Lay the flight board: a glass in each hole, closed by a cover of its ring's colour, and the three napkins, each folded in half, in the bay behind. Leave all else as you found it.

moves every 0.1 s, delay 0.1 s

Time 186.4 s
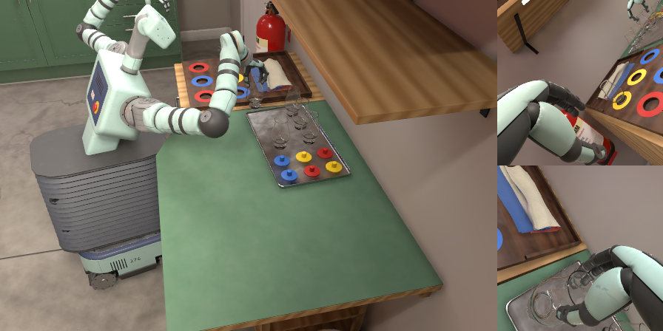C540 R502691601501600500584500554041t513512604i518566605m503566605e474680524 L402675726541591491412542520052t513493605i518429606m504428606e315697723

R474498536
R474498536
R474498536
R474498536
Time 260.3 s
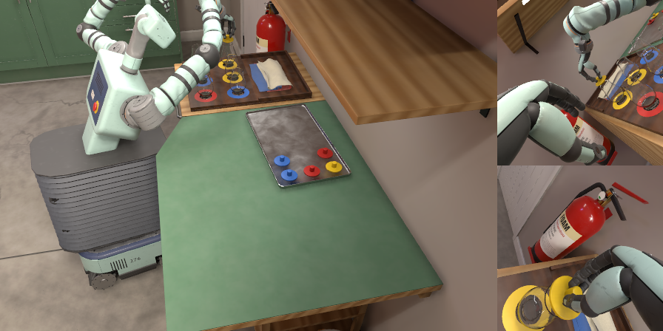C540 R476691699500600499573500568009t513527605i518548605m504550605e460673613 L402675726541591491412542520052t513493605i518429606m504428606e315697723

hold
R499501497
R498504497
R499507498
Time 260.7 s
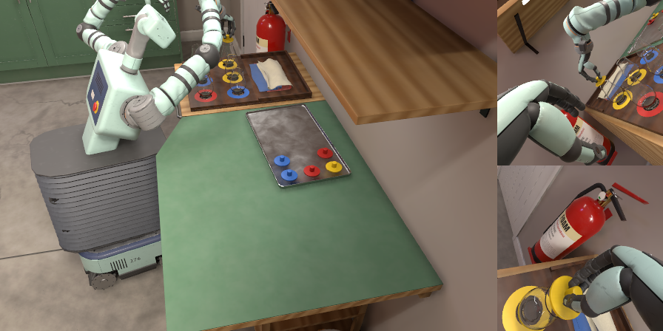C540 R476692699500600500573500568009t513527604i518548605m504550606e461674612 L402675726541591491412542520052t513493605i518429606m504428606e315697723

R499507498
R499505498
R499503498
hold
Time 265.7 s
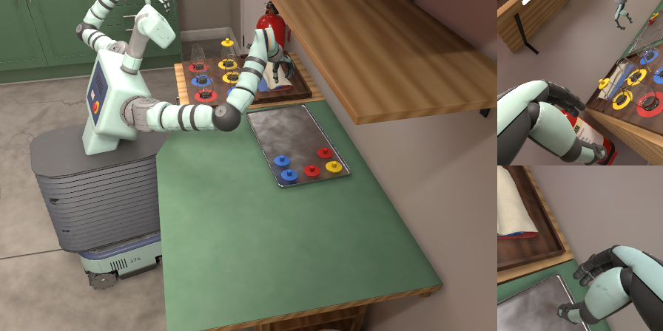C540 R532690597500600501581500559037t512515605i518564605m504564606e479686530 L402675726541591491412542520052t513493605i518429606m504428606e315697723

R522508460
R521508460500502500500
R521509460500502499500
R521511460500502499500
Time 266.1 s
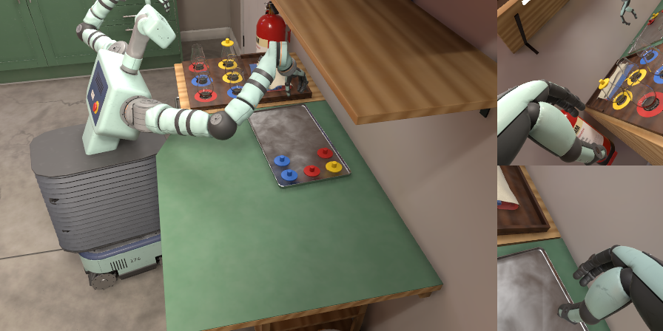C540 R542694579500600501582500557037t512515605i518564605m504564606e476689524 L402675726541591491412542520052t513493605i518429606m504428606e315697723

R521512461
R521513461499502500500
R521515462
R520516463
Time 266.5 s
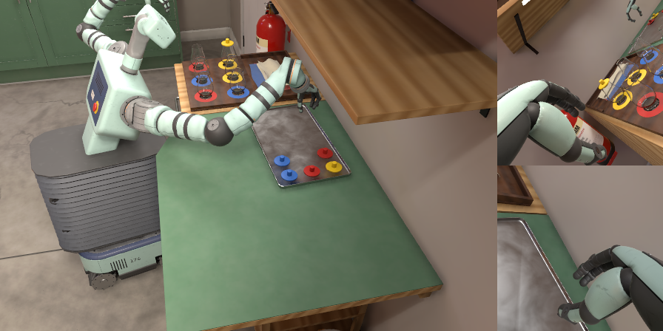C540 R552700562500600500583500555037t512515605i518564605m504564606e475692521 L402675726541591491412542520052t513493605i518429606m504428606e315697723

R518517465500501499500
R517517467
R515517471
R513517475
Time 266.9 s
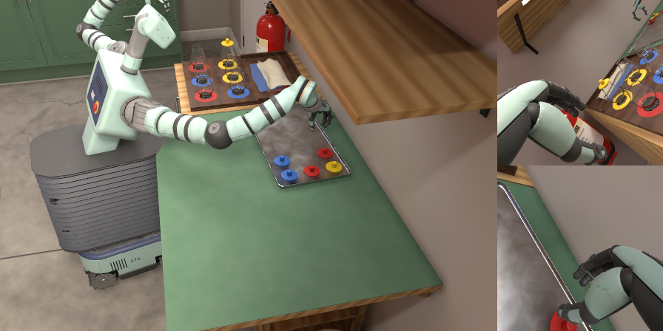C540 R560708546500600501584500555037t512515605i518564605m504564606e476694522 L402675726541591491412542520052t513493605i518429606m504428606e315697723

R510517481
R506518486
R503518493
R500516498
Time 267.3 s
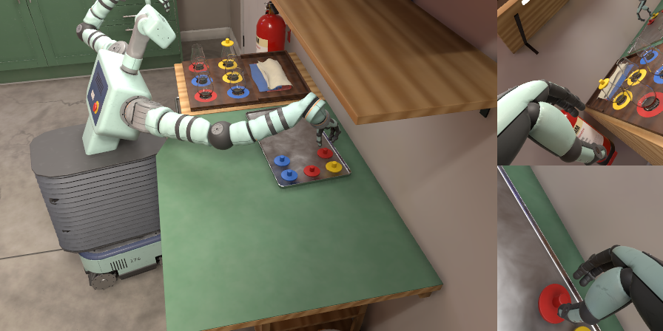C540 R564717539500600500584500555037t512515605i518564605m504564606e477697523 L402675726541591491412542520052t513493605i518429606m504428606e315697723

R498513500
R498509500
R499504500
hold
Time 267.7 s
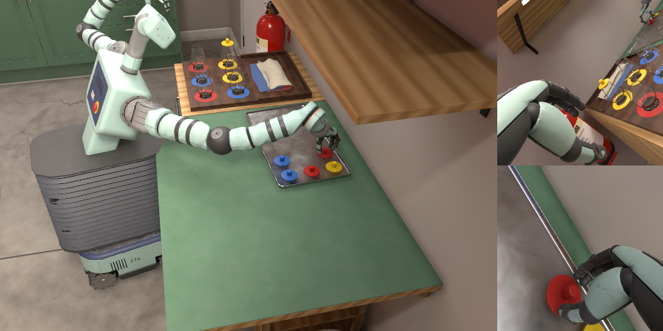C540 R565723538500600500584500555037t512515605i518564605m504564606e476700521 L402675726541591491412542520052t513493605i518429606m504428606e315697723

hold
R498498500
Rt500503500i500497500m500496500
R498498501t501505499m500498499
R497499502t501509498i500495499m500497499
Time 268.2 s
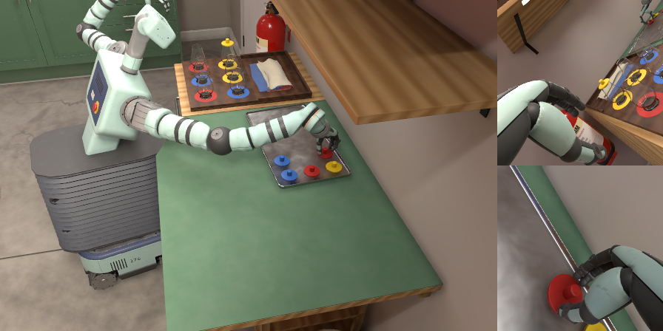C540 R565723539500600500584500555032t513517605i518562605m504562605e476700521 L402675726541591491412542520052t513493605i518429606m504428606e315697723

Rt500504500i500496500m500495500
Rt500501500i500499500m500499500
Rt500503500i500497500m500498500
Rt500499500i500499500
Rt500502500i500497500m500498500
Rt500500501
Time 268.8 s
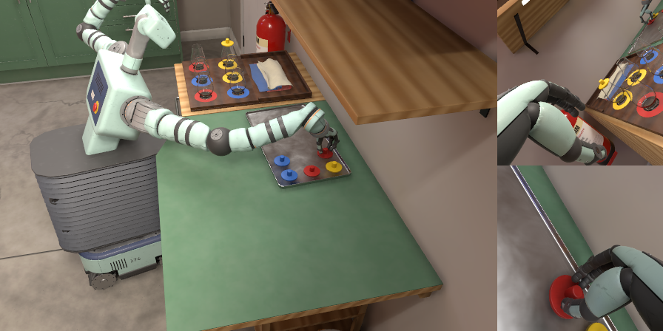C540 R564723539500600500584500555023t513522604i518557605m504558605e476700521 L402675726541591491412542520052t513493605i518429606m504428606e315697723

Rt500503500i500495500m500496500
R499498500t500503500i500495500m500495500
Rt500504500i500495500
Ri500495500m500495500
Rt500503500i500495500m500495500
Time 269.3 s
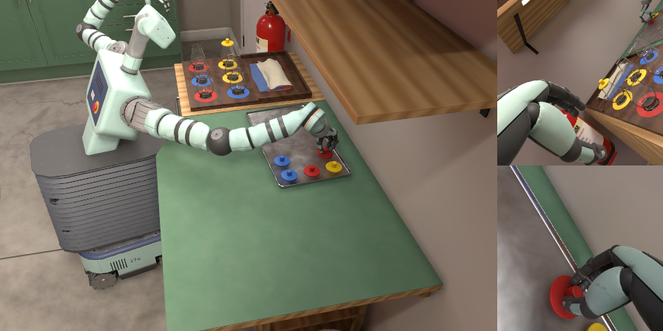C540 R564723539500600500584500555014t513526604i518552605m504553605e476700521 L402675726541591491412542520052t513493605i518429606m504428606e315697723

Rt499504500i500495500m500495500
Rt499500500i499500500m500495500
Rt500503499i499497499m500500499
Rt501508498i499495498m500499499
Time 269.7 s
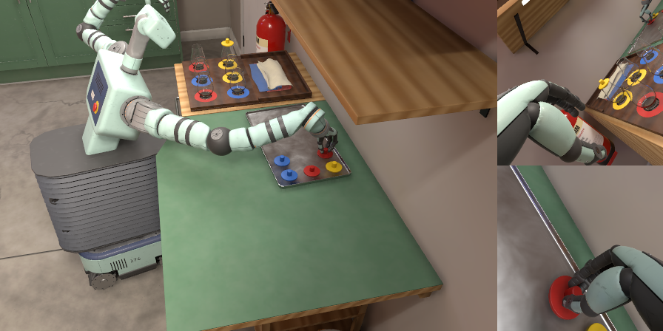C540 R564723539500600500584500555011t513525605i518549606m504549606e476700521 L402675726541591491412542520052t513493605i518429606m504428606e315697723

Rt501509497i500495498
Rm500498499
Rt501508498i500495498m500497499
Ri500494498
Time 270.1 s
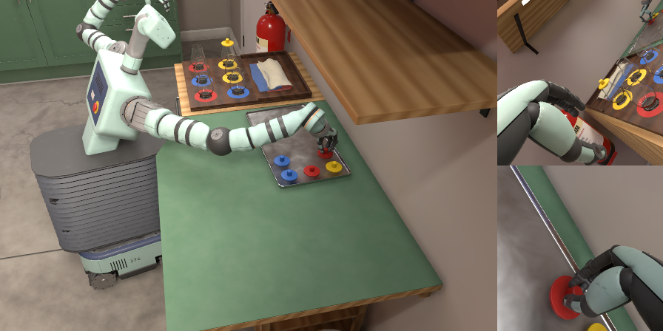C540 R564723539500600500584500555009t513527604i518549605m504550605e476700521 L402675726541591491412542520052t513493605i518429606m504428606e315697723

hold
hold
hold
R498498501
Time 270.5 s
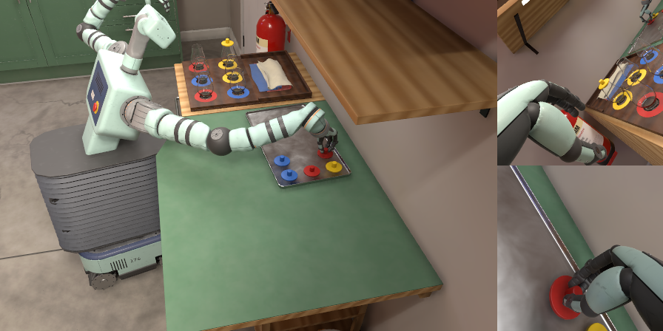C540 R564723539500600500584500555009t513527604i518548605m504550605e476700521 L402675726541591491412542520052t513493605i518429606m504428606e315697723

R497498501
hold
hold
hold
R499493500
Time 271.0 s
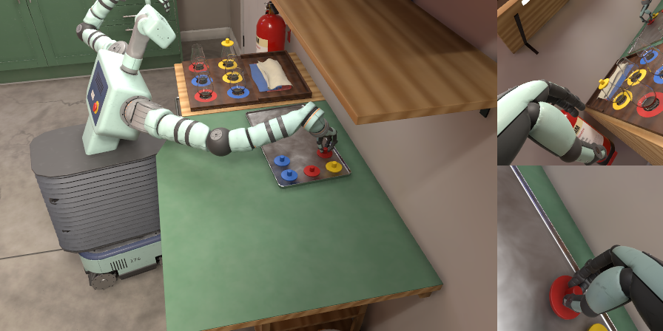C540 R564723539500600500584500554009t513527604i518548605m504550605e476700521 L402675726541591491412542520052t513493605i518429606m504428606e315697723

R498486500
R497479501
R496475503
R491473510
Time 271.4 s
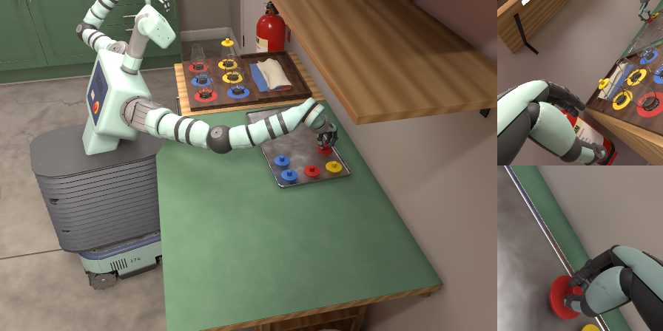C540 R564717540500600500584500555009t513527604i518548605m504550605e477696523 L402675726541591491412542520052t513493605i518429606m504428606e315697723

R485472517
R479473523
R474476527t501509497m500496498
R470480529t501511497i499494498
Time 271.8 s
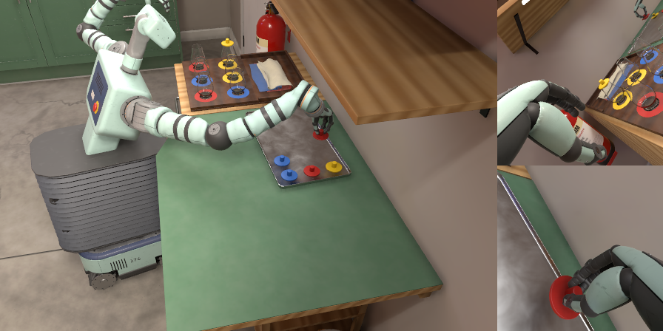C540 R557705548501600500584500554009t513527604i518548605m504550605e474693519 L402675726541591491412542520052t513493605i518429606m504428606e315697723

R468482531501499501500
R467484531501498501500i499493498
R466485530501497500500
R466487530501497500500
